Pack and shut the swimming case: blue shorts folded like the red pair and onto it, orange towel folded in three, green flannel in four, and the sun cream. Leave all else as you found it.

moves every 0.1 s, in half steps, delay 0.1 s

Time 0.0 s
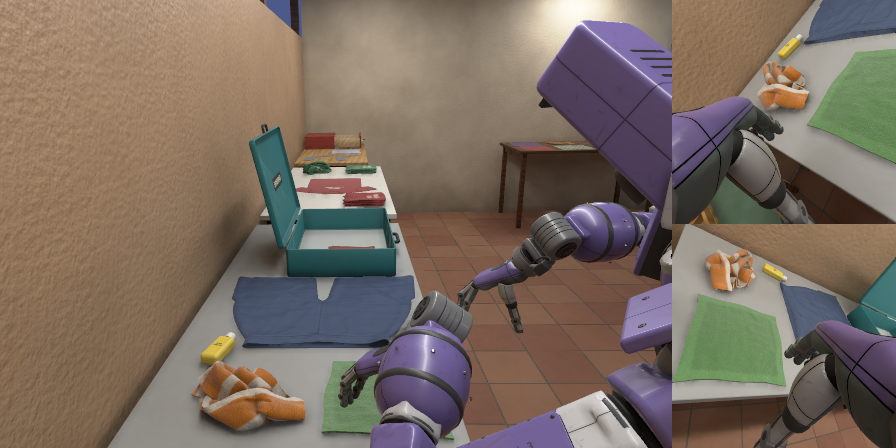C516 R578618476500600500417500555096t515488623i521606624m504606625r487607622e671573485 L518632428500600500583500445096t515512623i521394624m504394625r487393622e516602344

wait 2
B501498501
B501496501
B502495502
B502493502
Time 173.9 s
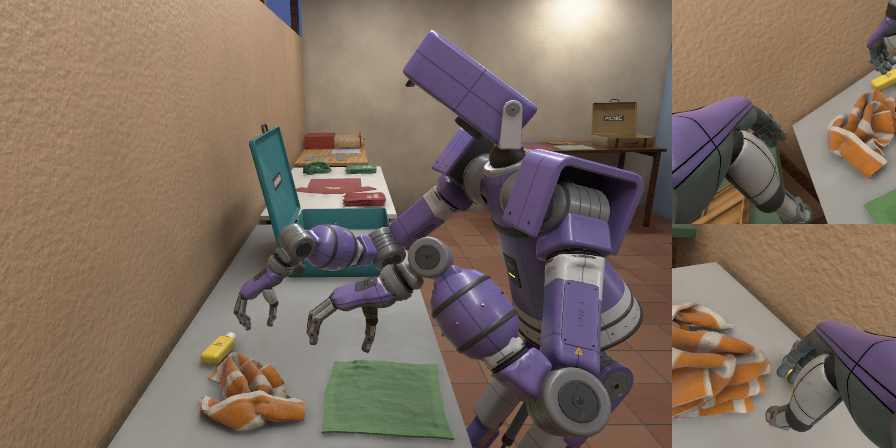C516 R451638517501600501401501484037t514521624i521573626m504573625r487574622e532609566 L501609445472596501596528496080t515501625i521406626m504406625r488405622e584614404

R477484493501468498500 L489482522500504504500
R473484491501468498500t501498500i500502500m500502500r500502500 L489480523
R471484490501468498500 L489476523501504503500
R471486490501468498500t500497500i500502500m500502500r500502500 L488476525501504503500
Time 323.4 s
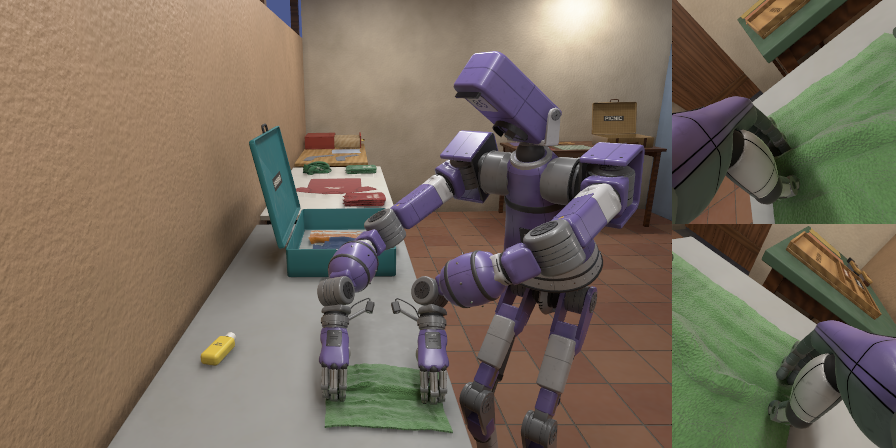C516 R500665487499600495492495400022t515531623i521567625m504570625r488568622e533598575 L548665483500600495508505600020t515468623i521434624m504430625r488432622e610582483

R500504500t503525489i499485495m500491498r500497500 L500504500496500500500i499514496m501509498r500504500
R500502500496500500500r500497500 Lt502483492i499512496m500506499r500504500
R499502502496500500500t503519491i500486496m500494499r500497500 L500502500496500500500i500513496
R499502502496500500500t503520490i500485495m500494498r500496500 L500502500496500500500t502482491i500515495m500506498r500503500
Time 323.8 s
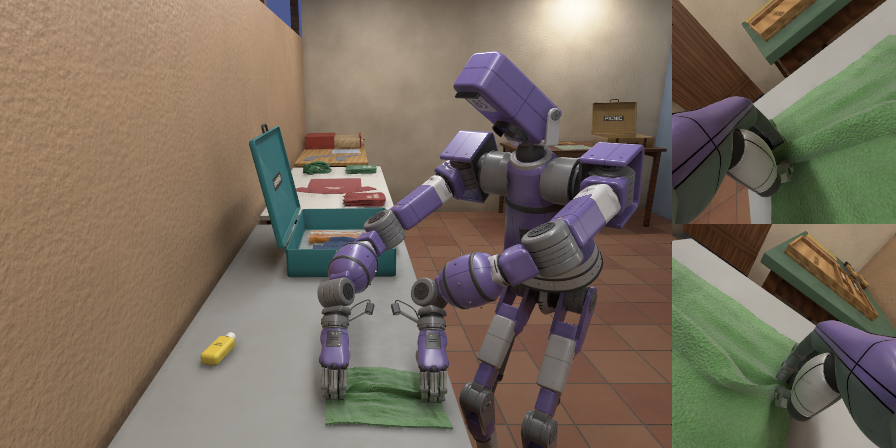C516 R500666486500600492492492401004t516543620i520562624m504563623r488564622e533599577 L548666483500600492508508599001t516455619i520439623m504438623r488437622e609582484

R500502500496500500500i500484494m500493498 L502502501496500500500t503481491r500503500
R500504500496500500500t503521490i499483494m500493498r500497500 L502502501496500500500i499516495m500506499r500503500
R501504503496500500500r500498500 L500502500496500500500t502480490
R501502503496500500500m500493498r500498500 L500502500496500500500i499518494m500507498r500502500
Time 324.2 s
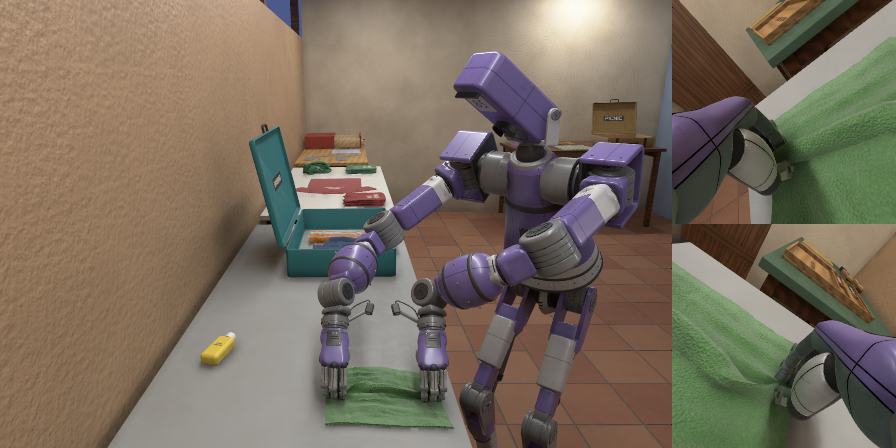C516 R500666486499599489492489401003t516544620i521562624m504562624r488561622e533600578 L548666483499599489508511599001t517455620i521439624m504439623r488440622e608583485

R500504500496500500500t503522489i499482493m501492497r500498500 L500502500494500499500t503479489r500502500e502512505
R500504500495500502500i499481493 L500504500494500499500t503478489i500518493m501507497r500502500e505516504
Li500519493
Rm500492497 Lr500501500
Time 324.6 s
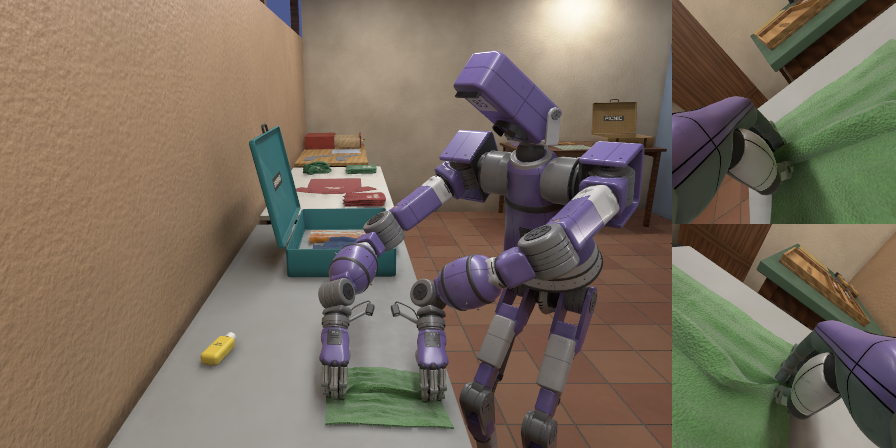C516 R500666487499599484492484402003t516544621i521562625m505562624r488558622e533601580 L548666483499599484508516598000t516455620i520439625m504440624r488443622e608585486

Rr500499500 L500502500m500508498
Rt503523488m500491497 Lt503478488m500508497r500501500
Lt503477488
Li500520492r500501500
Ri500480493
Li501520492
R499502502r500499500
R499496502t503524488m500491497 L502494501
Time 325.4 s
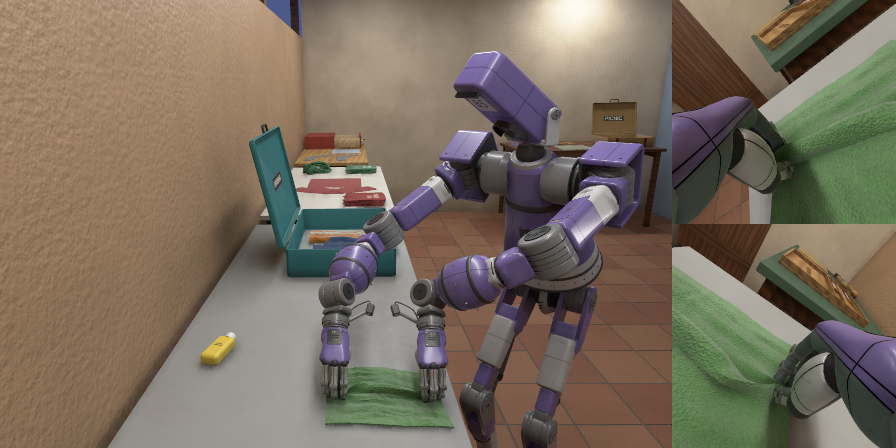C516 R500666486499599484492484402003t517544621i522561625m504561624r488558622e533602581 L548666483499599484508516598000t516455621i520439625m504441624r488444622e608585486

R500488500 L500486500m500508497
R500482500i498480492r500499500 L499482497
R500478500t503525487m501490496 L501478498
R500476500r500499500 L502476501t502476488r500501500
